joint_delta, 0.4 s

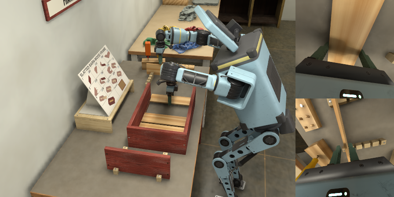R joints 119 26 -83 51 85 -94 -164, 674 -274 130, 0 -1 -100, -16 99 -1, 24. L joints 132 13 -121 97 -80 61 88, 481 38 20, 0 -1 -100, 17 -99 1, 91. Torso joints 368. Base. Camera -59 1610 1117, 35 -76 -55, -92 -39 -3

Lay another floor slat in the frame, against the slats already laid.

R502501500502500499501500 L532604462595471481486486 T499 B500500500
